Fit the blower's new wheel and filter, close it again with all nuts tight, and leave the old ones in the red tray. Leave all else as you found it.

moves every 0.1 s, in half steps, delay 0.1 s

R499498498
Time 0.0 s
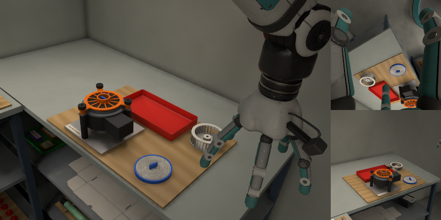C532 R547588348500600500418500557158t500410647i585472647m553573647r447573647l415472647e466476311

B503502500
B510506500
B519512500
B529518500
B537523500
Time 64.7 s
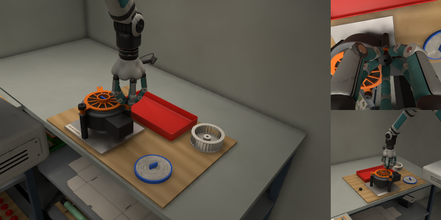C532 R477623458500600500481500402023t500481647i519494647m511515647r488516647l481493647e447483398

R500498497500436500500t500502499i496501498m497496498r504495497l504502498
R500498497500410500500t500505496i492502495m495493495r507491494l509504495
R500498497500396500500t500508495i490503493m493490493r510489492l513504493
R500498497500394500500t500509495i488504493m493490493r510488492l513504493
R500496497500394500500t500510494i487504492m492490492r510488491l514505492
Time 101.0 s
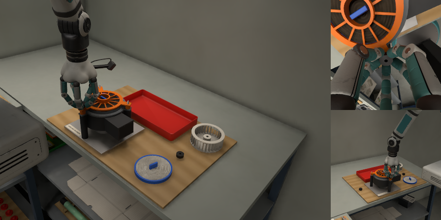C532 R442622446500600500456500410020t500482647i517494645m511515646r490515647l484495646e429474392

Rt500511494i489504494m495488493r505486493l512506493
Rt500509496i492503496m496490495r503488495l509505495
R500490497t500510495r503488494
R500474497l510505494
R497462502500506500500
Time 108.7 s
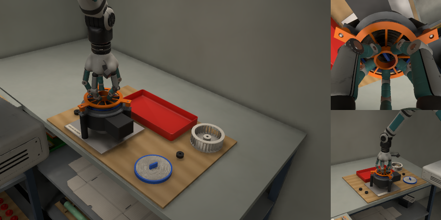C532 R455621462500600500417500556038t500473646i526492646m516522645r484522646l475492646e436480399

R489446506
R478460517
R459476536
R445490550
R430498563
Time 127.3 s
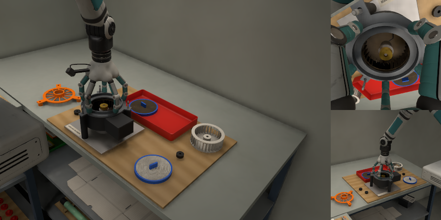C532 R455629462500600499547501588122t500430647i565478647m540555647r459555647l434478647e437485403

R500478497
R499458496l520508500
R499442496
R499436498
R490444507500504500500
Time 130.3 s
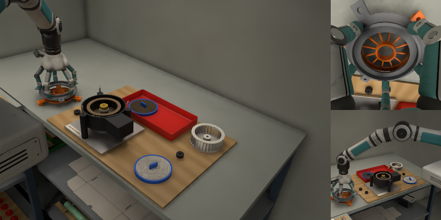C532 R398649515500600500599500513122t500430648i565478647m540555647r459555647l434478647e408532428

R500512497
R499502496
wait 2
Rt500507500i485506500m490488500r510488500l515506500
Rt500502500i495502500m497496500r503496500l505502500
Rt500499500i501500500m500501500r500501500l499500500
hold
Rt500499500m500501500r500501500
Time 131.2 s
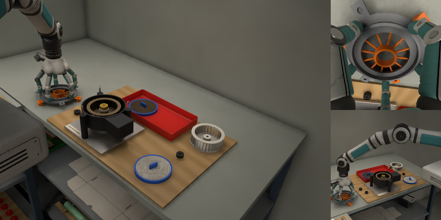C532 R398653515500600500599500513126t500428647i567477647m541556647r458557647l432477647e408535429

Rt500499500i501500500l499500500
Rt500497500i503499500m502502500r498502500l497499500
Rt500494500i507498500m505506500r496506500l493498500
Rt500493500i508498500m506507500r495507500l492498500
Rm504506500l495499500
Rt500498500
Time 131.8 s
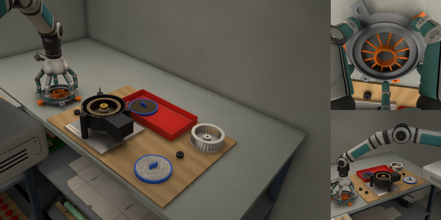C532 R398652515500600500599500513141t500421647i574475647m546563647r454563647l425475647e408535429

Rt500500499
R500496497
R500484497
R500468497
R502458496
R502456496
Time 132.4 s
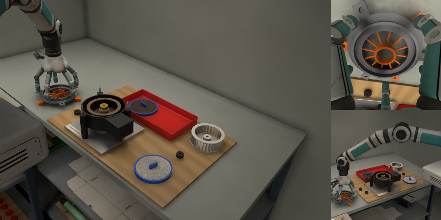C532 R398648515500600500599500513144t500420647i575475647m547565647r453564647l424475647e408531428

R500470497
hold
hold
hold
R502482496t500502500m499499500r501499500l501500500
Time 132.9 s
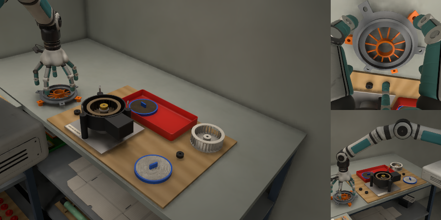C532 R398644516500600500599500513144t500420647i575475647m547565647r453564647l424475647e408528428

R504466495t500506500i497502500m497497500r503497500l504502500
R509452488500506500500t500509500i493503500m496494500r505494500l507503500
R517448479500514500500t500510500i491503500m494492500r506492500l509503500
R528450471500524500500t500508500i490503500m494491500r507491500l510503500
R536456465500534500500t500505500i490503500m494491500r507491500l511503500
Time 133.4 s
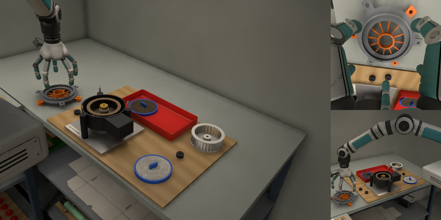C532 R400635514500600500600500508128t500429647i569478647m543559647r457558647l431478647e409520426

R539460463500540500500t500504500i490503500m494491500r507491500l511503500
R538462461500540500500t500505500i490503500m493491500r506491500l510503500
R540464460500540500500t500506500i490503500m493491500r507491500l510504500
R543466460500540500500t500507500i489504500m493491500r507491500l511504500
R541468461500540500500t500508500i489504500m493491500r507490500l511504500
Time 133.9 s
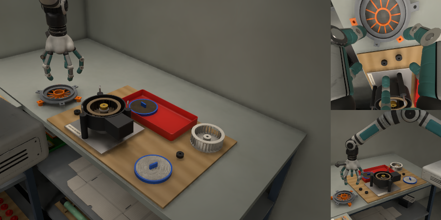C532 R410625504500600501596500473100t500438647i554482647m533545647r467545647l446482647e414504420

R540468460499540498500t500509500i489504500m493491500r507490500l511504500
R543472457497540500500t500509500i489503500m493490500r507490500l511504500
R545476456498538501500t500510500i489503499m493490499r507491499l511504499
R546482455500540500500t500511500i489504500m493490500r507491500l511503500
R546486455500540500500t500511500i489504500m494491500r503496500l511503500
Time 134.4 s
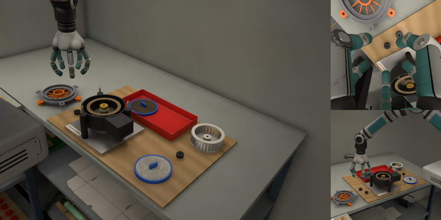C532 R421618494500600500580500439067t500452647i538487647m523532647r478531647l463488647e420492412

R546492455500540500500t500511500i495502500m497496500r503496500l505501500
R546494455499540498500t500511500i495501500m498497500r502496500l504501500
R546496455499538498500t500503500i497501499m498498499r501498499l503501499
R548498454500538500500t500503498i491503497m495493497r505493497l509503497
R547498452500540500500t500502500i499500500m499499500r501499500l501500500
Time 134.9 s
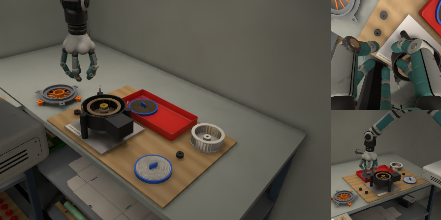C532 R434616482500600500552500414044t500468647i528491647m517524647r483524647l472491647e425485406

R547498452500540500500t500504501
R546498455500540500500t500503501l497499501
R546500455500540500500t500502499i496501499m498497499r502497499l503501499
R546502455499540498500t500501500i501500500m501501500r500501500l499500500
R545506456499538498500i501500500
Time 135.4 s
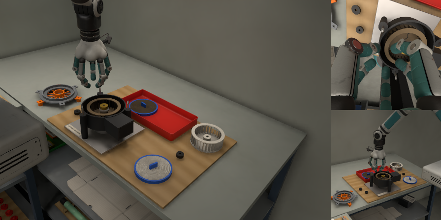C532 R446616470500600500516500401039t500471646i526491647m516522646r484522646l474491646e431480400

R539514463500530500500
R531520469500520500500
R517514479500510500500
R504502492500504500500
hold
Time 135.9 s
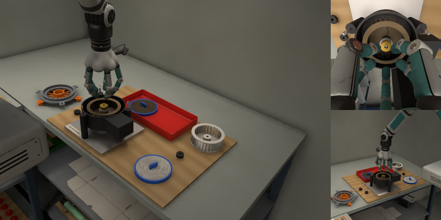C532 R455620462500600500492500400040t500472647i527491647m517523647r484523646l473491646e436480398

hold
R500516497
R500536497
R500546497
R500548497
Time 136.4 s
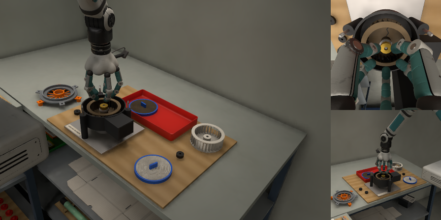C532 R455625462500600500491500400040t500472647i527491647m517523647r484523646l473491646e437483402

R500540497
R500530497
R500514497
hold
R500498497
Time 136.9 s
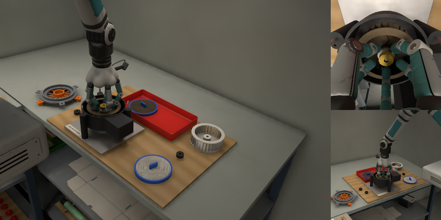C532 R455633462500600500491500400040t500472647i527491647m517523647r484523646l473491646e438487405

hold
Rt500502500i498501500m499499500r500499500l501500500
Rt500506500i495502500m497496500r502496500l504501500
Rt500509500i492503500m495493500r504493500l508503500
Rt500506500i495501500r506492500l509503500
Rt500506500i495501500r503496500l505502500
Rt500501500
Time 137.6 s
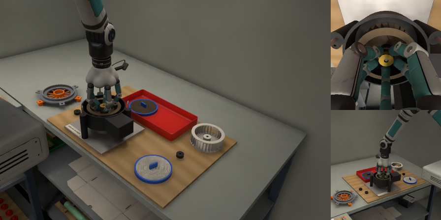C532 R455633462500600500491500400025t500479647i520493647m512517647r488517647l481494647e438487405

Rt500506497i491503496m495493496r504494496l507502496
Rt500511493i485505490m491487491r509488491l514504491
R500498497500498500500i485505491m491488492l513504492
R500496497500486500500m492489493
R500496497500472500500t500510495i487505493l511503494
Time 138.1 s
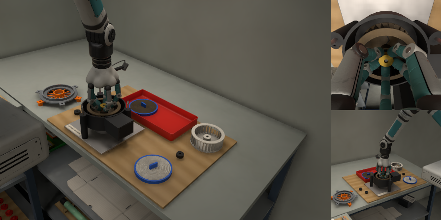C532 R455634462500600500495500400022t500481646i518494646m511516646r488515646l483494645e438487406

R500496497500460500500i486505492m493488492r510489492l512504493
R500496497500452500500t500512494i484504491m493486491r512488491l514506492
R500496497500446500500t500514493i482503490m493483490r514487490l515508491
R500496497500440500500t500514492i480502489m494482489r514487489l515511490
R500496497500432500500t500514492i479500488m495480489l513513490
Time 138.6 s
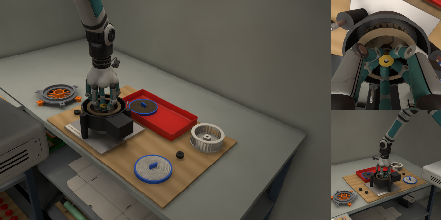C532 R455634462500600499540499408021t500482646i519499646m506518645r487513645l486490645e438488406

R500494497501422502500i479497489m497479489r514489490l511516491
R500494497501410502500i478495489m500477490r516490491l510518491
R502494499500400500500
R502494499502396499500
R503496500502396499500i478500487m494479488r511486489l512511491
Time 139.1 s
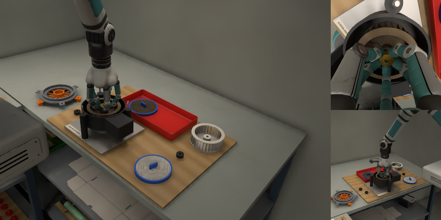C532 R455634461500600499592500460021t500482646i519494646m511516646r491516645l484497645e438487405

R503496500500396500500i479503488m493480488r509485490l513506492
R501496502500396500500i479505487r508485490l513505492
R501496502501396502500
R498496501500396500500i479506487l513505492
R498496501500400500500
